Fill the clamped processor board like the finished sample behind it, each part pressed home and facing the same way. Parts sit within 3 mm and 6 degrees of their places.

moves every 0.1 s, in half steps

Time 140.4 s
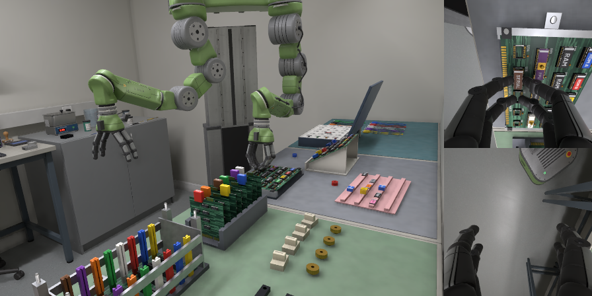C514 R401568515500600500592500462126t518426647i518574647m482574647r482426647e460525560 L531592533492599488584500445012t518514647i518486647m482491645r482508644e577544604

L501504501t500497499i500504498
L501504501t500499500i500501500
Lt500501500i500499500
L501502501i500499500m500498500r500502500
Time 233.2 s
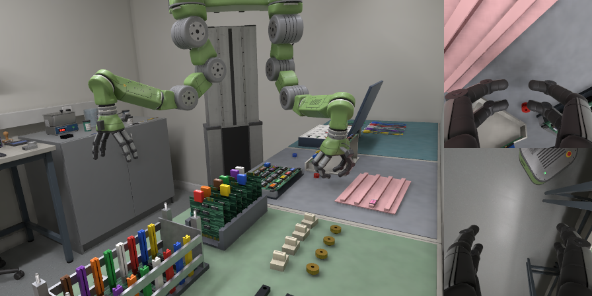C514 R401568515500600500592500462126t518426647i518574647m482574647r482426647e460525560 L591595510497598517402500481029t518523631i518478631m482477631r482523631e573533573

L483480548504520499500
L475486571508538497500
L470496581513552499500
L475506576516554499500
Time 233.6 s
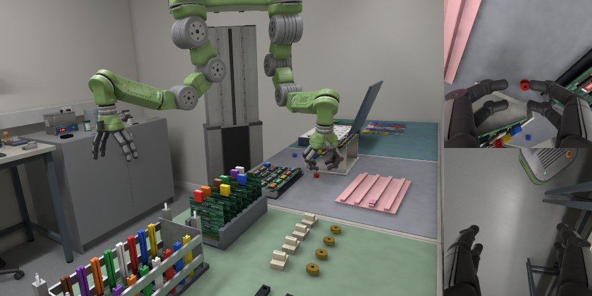C514 R401568515500600500592500462126t518426647i518574647m482574647r482426647e460525560 L586593524504597523401502510029t518523631i518478631m482477631r482523631e569531583

L485514552516548499500
L492518528513540501500
L497512511508524503500
hold
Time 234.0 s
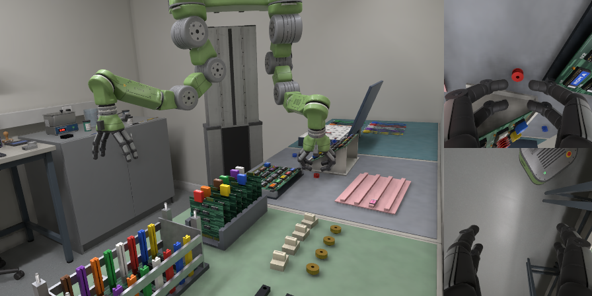C514 R401568515500600500592500462126t518426647i518574647m482574647r482426647e460525560 L584596530510595529406500533029t518523631i518478631m482477631r482523631e568529588

hold
L501500501
hold
hold
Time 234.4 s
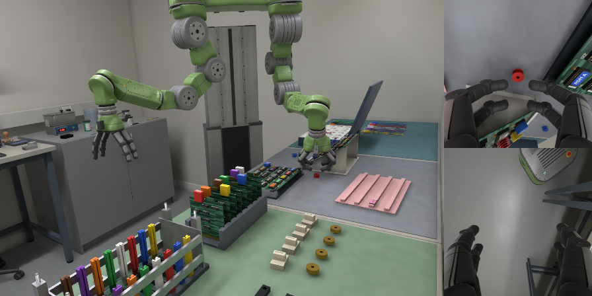C514 R401568515500600500592500462126t518426647i518574647m482574647r482426647e460525560 L584596530510595529406499533029t518523631i518478631m482477631r482523631e568529587

hold
hold
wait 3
L501512501
L501526501
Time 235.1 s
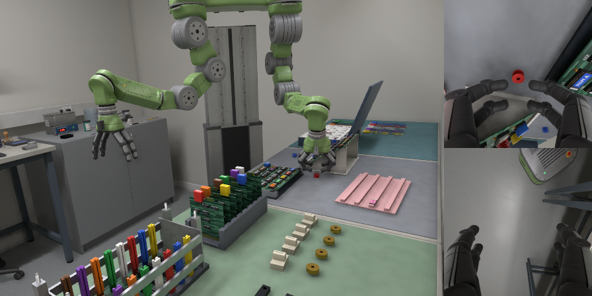C514 R401568515500600500592500462126t518426647i518574647m482574647r482426647e460525560 L584598529510595529406499533029t518523631i518478631m482477631r482523631e568530587

L501528501
L501522501499500499500
L501514501
L500508503t500498500i500503500m500503500r500497500
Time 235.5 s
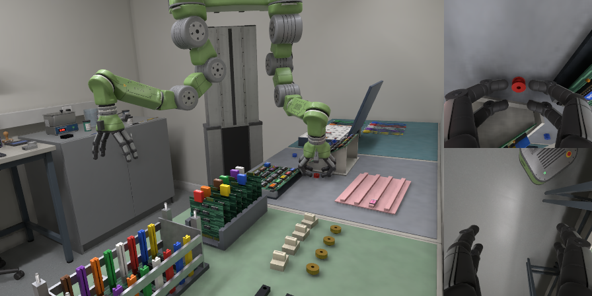C514 R401568515500600500592500462126t518426647i518574647m482574647r482426647e460525560 L585602529510595529406500533029t518523631i518478631m482477631r482523631e568532587

L500502503500500500500t500496500i500505500m500505500r500495500
Lt500496500r500495500
Lt500496500i500505500m500505500r500495500
Lt500497500
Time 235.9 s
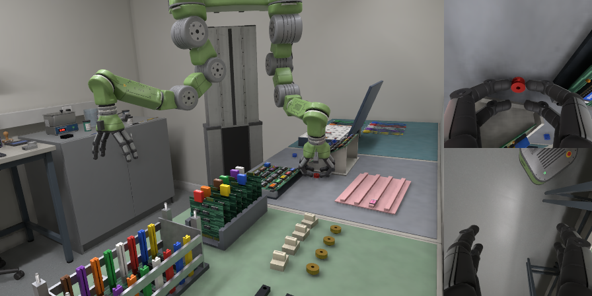C514 R401568515500600500592500462126t518426647i518574647m482574647r482426647e460525560 L584602529510595529406500533019t518518631i518483630m482483631r482517631e568532587

Lt500497500
Lt500500499i500502499m500502499r500497498
Lt500499499i500505498m500504498r500495498
L501498501r500496498
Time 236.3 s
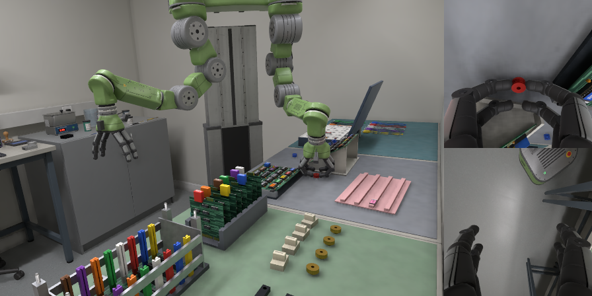C514 R401568515500600500592500462126t518426647i518574647m482574647r482426647e460525560 L584602529510595529406500533017t518518630i518485630m482486629r482513629e568532587

L500480500i500504499m500503499
L497456500t500498499r500498500
L484428496500506500500
L466414489500512500500
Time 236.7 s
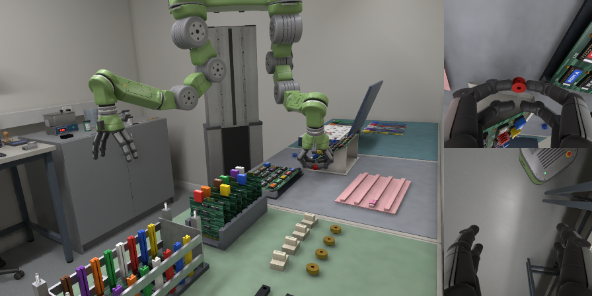C514 R401568515500600500592500462126t518426647i518574647m482574647r482426647e460525560 L582591528511595528406501535016t518517630i518485630m482488629r482511629e568528587

L429436477500518500500
L398468466500524500500
L383490459500528503500t500499500m500500501r500501501
L378498458500530503500i500502500m500499501
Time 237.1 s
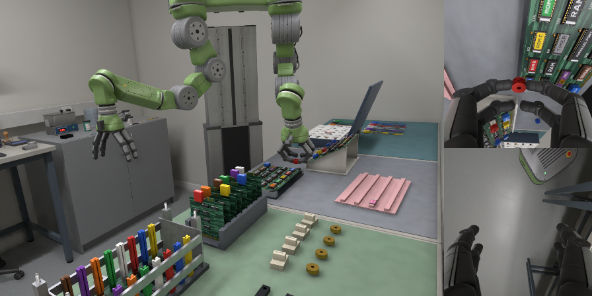C514 R401568515500600500592500462126t518426647i518574647m482574647r482426647e460525560 L562585521516595526414501552016t518518630i518485630m482488629r482511630e567523582

L377500456500530503500r500502501
L377500456499530501500
L384502461500528500500i500502499
L394506465501528501500t500499500
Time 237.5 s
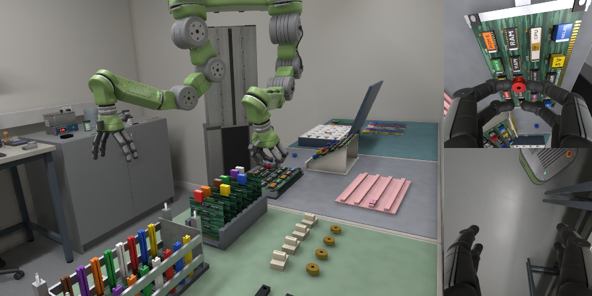C514 R401568515500600500592500462126t518426647i518574647m482574647r482426647e460525560 L537585512522595522427501569017t518518631i518485631m482487630r482513630e558523569

L421512472500522503500
L449516483500514503500m500499501
L479512493
L494504500499502501500
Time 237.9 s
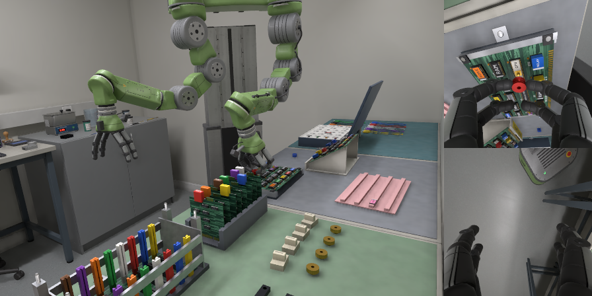C514 R401568515500600500592500462126t518426647i518574647m482574647r482426647e460525560 L527588508524595521434500575017t518518631i518485631m482487630r482513630e551523562

L503500503t500499499
hold
hold
hold
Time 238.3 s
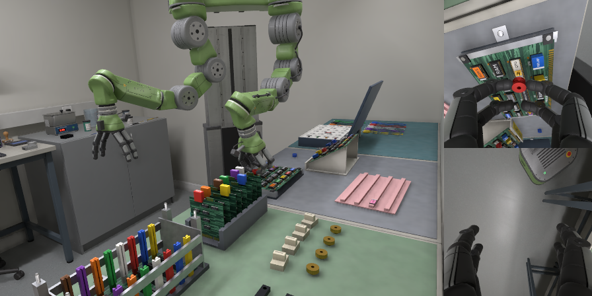C514 R401568515500600500592500462126t518426647i518574647m482574647r482426647e460525560 L528588509524595521434500575017t518518631i518485631m482487630r482513630e552523562

hold
hold
hold
hold
hold
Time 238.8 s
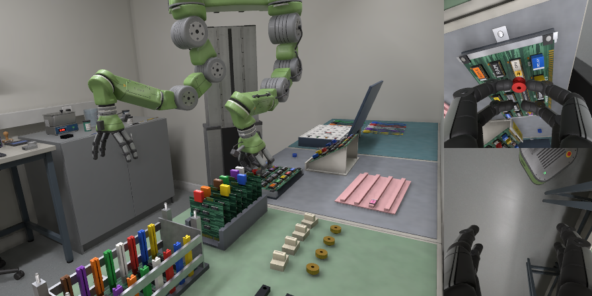C514 R401568515500600500592500462126t518426647i518574647m482574647r482426647e460525560 L528588509524595521434500575017t518518631i518485631m482487630r482513630e552523562

hold
L501512501
L503524500e500504497
L503524500e500502497
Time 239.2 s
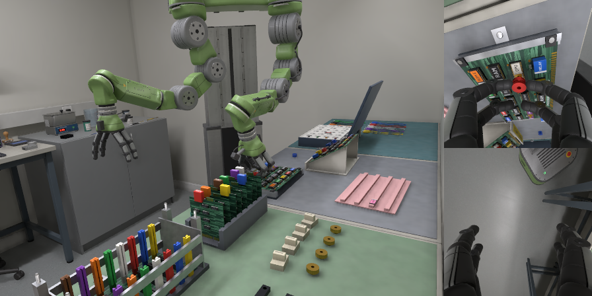C514 R401568515500600500592500462126t518426647i518574647m482574647r482426647e460525560 L528591508524595521434500575017t518518631i518485631m482487630r482513630e552524562

L501514501
L501508504
L501504504499500501500i500501499
L501504504t500499500i500501500
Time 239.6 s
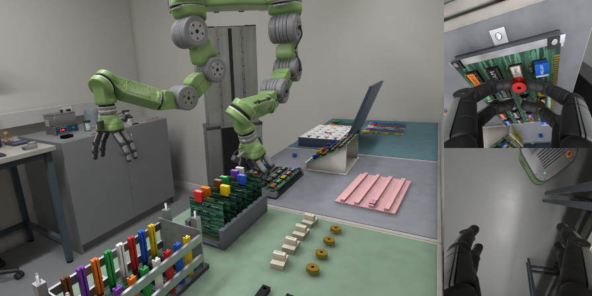C514 R401568515500600500592500462126t518426647i518574647m482574647r482426647e460525560 L528593508523595520434500575017t518518631i518485631m482487630r482513630e552524562

L501502501t500501500i500499500
Lt500502500i500499500m500498500r500502500
Lt500503500i500498500m500497500r500503500
Lt500503500i500497500m500496500r500504500
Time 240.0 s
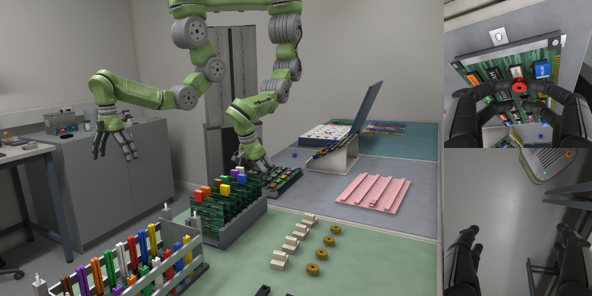C514 R401568515500600500592500462126t518426647i518574647m482574647r482426647e460525560 L528593508523595520434500575021t518520631i518483631m482485630r482515630e552524562

Lt500505500i500494500m500493500r500508500
Lt500502500
Lm500495500
Lt500499500
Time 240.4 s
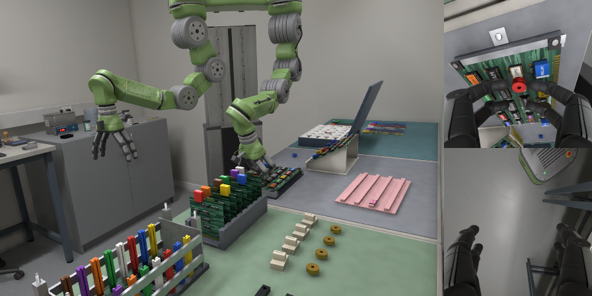C514 R401568515500600500592500462126t518426647i518574647m482574647r482426647e460525560 L528593508523595520434500575029t518523631i518478631m482478631r482522630e552524562

hold
L501490501
Re500502500 L501482501t500495500i500503500m500503500r500498500e501484501
L501480504494500506500t500494500i500506500m500505500r500495500
L503484506490500513500
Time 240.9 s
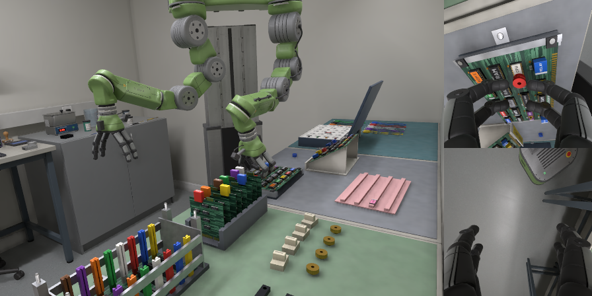C514 R401568515500600500592500462126t518426647i518574647m482574647r482426647e460525560 L528590508522596519434500575023t518519631i518480631m482480631r482520630e552523563

L506492506483500520500t500497500i500506500m500505500r500495500
L504498504480500523500t500498500i500506499m500505500r500495500
L503504506480500523500t500498500i500506500m500505500r500495500
L503508506482500521500t500497500i500505500m500505500r500495500
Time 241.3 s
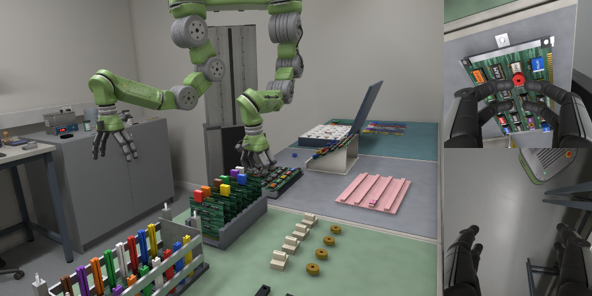C514 R401568515500600500592500462126t518426647i518574647m482574647r482426647e460525560 L528590508507600506434500575012t518516631i518487631m482486631r482514630e559527573

L503510503487500513500t500496500i500505500m500505500r500495500
L501510501t500496500i500505500m500505500r500495500
L500512503t500496500i500505500m500505500r500495500
L501516504t500496500i500505500m500505500r500495500
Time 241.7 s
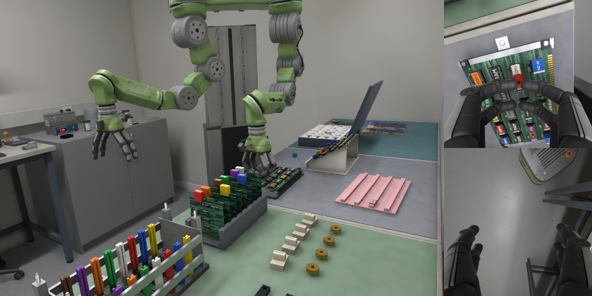C514 R401568515500600500592500462126t518426647i518574647m482574647r482426647e460525560 L527592508501600500434501575002t518511630i518493630m482491631r482509630e561529577

L504520507t500496500m500505500r500495500
L506526508t500497501
L506532508
L508536508504500499500t500498502
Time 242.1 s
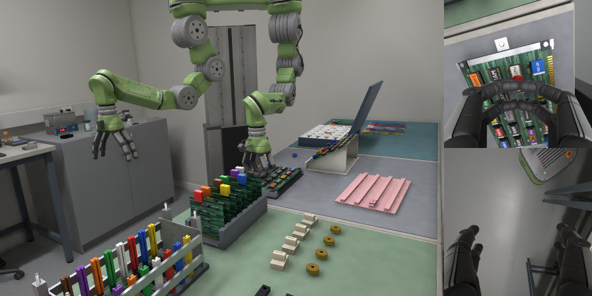C514 R401568516500600500592500462126t518426647i518574647m482574647r482426647e460525560 L527593509500600499434501575000t518507628i518495628m482493632r482506632e562530578

L508536508
hold
hold
Lt500503503i500499503m500502499r500498499
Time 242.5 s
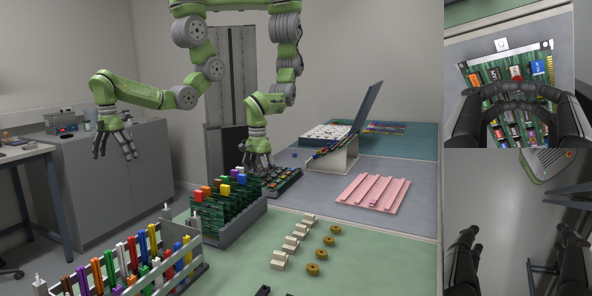C514 R401568516500600500592500462126t518426647i518574647m482574647r482426647e460525560 L527593509499600498434501575000t518507628i518495627m482493632r482506632e562530578

L508532508t500501502i500500502m500505497r500495497
L508516508t500500502i500502501m500507496r500493496
L507496507
L507466507507500493500t500504503i500497503m500501498r500499498
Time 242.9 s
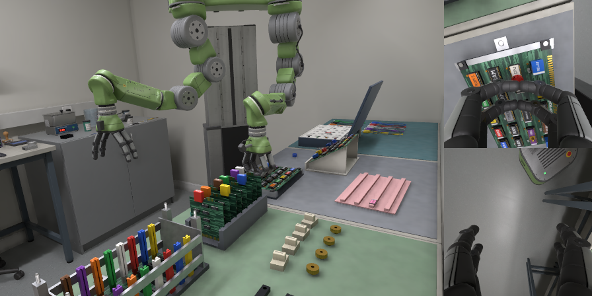C514 R401568515500600500592500462126t518426647i518574647m482574647r482426647e460525560 L527593509500600500434500575000t518507628i518495628m482494631r482506631e562530578

L506438506508500492500t500510502i500489502m500491499r500509499
L501434504508500492500t500514502i500484501m500484499r500516499
L499452504507500493500i500486501m500485500r500515500
L499476501t500506501
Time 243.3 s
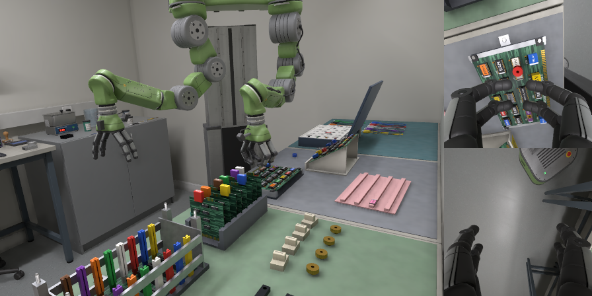C514 R401568515500600500592500462126t518426647i518574647m482574647r482426647e460525560 L528582510505600505434500575023t518520631i518481630m482482630r482518630e560525575

L500492500t500502499
Lt500501499
Li500499500
hold
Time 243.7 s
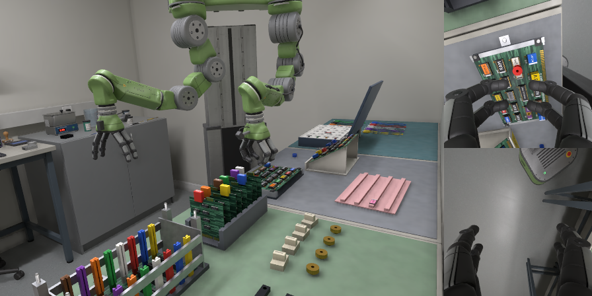C514 R401568515500600500592500462126t518426647i518574647m482574647r482426647e460525560 L528581509506600506434500575029t518523630i518478631m482478631r482522630e560524574

hold
L503500503
L503500503
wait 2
B496501500
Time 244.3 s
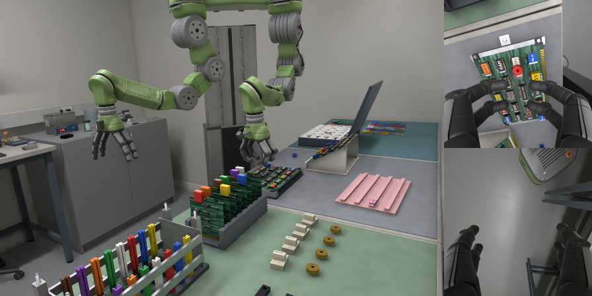C514 R401568515500600500592500462126t518426647i518574647m482574647r482426647e460525560 L528581509506600506434500575029t518523630i518477631m482478631r482522630e560524574

B486504500
B471508500
L503496511499500499500 B457511500
L503494517 B447513499
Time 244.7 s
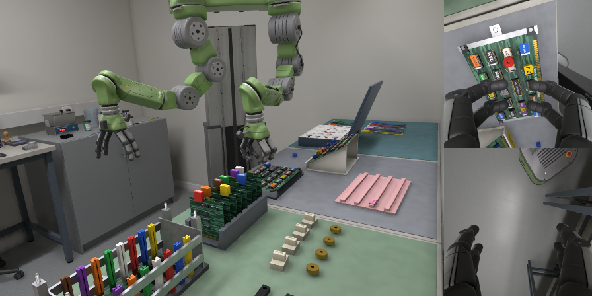C514 R401569524500600501592500462126t518426647i518574647m482574647r482426647e461525571 L529581519506600506434499575029t518523630i518477631m482478631r482522630e560524586

B445514499
B448514500
B457512500
B470508500
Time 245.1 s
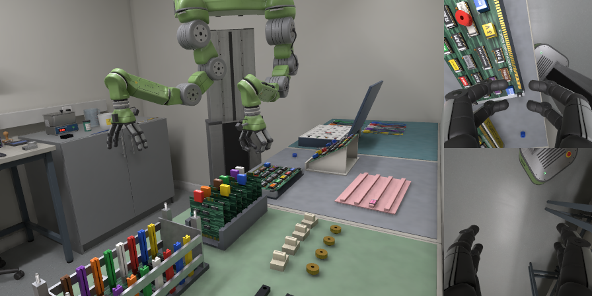C514 R402567551500600499592500462126t518426647i518574647m482574647r482426647e461525593 L529580545507600505434501575029t518523630i518477631m482478631r482522630e561524607

B486503500
hold
hold
hold
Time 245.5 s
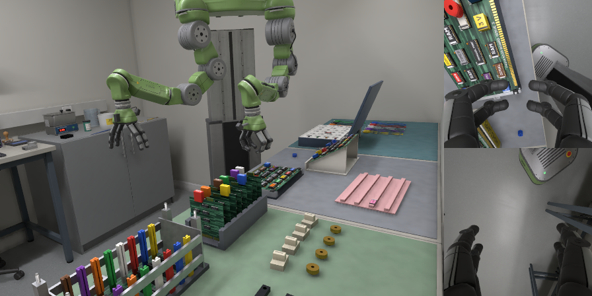C514 R402568552500600500592500462126t518426647i518574647m482574647r482426647e461525597 L529581546507600506434500575029t518523630i518477631m482478631r482522630e561524611

hold
hold
B500500500
hold
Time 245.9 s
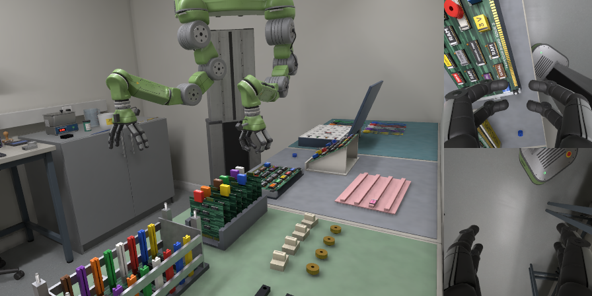C514 R402568552500600500592500462126t518426647i518574647m482574647r482426647e462525597 L529581546507600505434500575029t518523630i518477631m482478631r482522630e561524611

hold
hold
hold
hold
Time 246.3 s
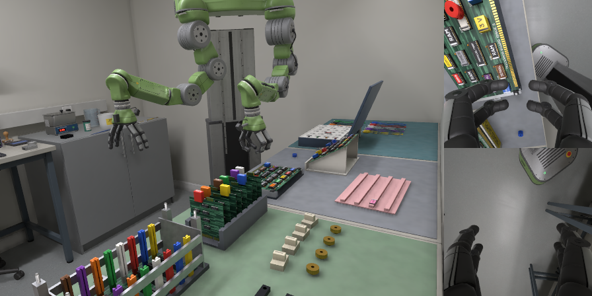C514 R402568552500600501592500462126t518426647i518574647m482574647r482426647e461525597 L529581546507600506434500575029t518523630i518477631m482478631r482522630e561524611

hold
hold
L501498504
hold
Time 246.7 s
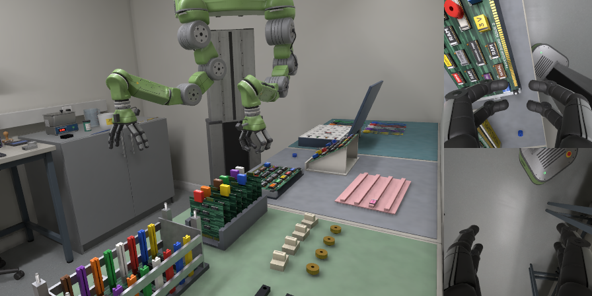C514 R402568552500600500592500462126t518426647i518574647m482574647r482426647e461525597 L529581546507600506434500575029t518523630i518477631m482478631r482522630e561524611

hold
L501498501
hold
hold
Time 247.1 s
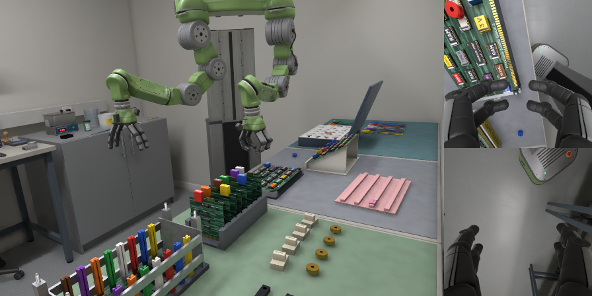C514 R402568552500600500592500462126t518426647i518574647m482574647r482426647e461525597 L529580546507600506434500575029t518523630i518477631m482478631r482522630e561524611

hold
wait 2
L500500500
hold
L501500501
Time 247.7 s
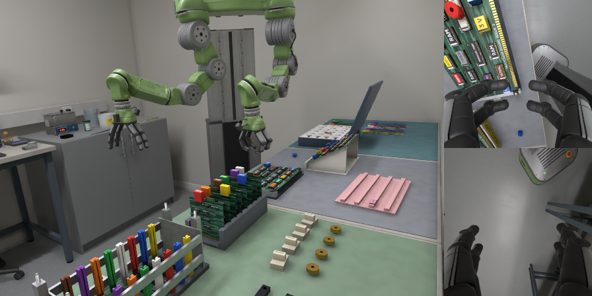C514 R402568552500600500592500462126t518426647i518574647m482574647r482426647e461525597 L529581546507600506434500575029t518523630i518477631m482478631r482522630e561524611

hold
hold
L500494511
L499490521
L493482535500494500500
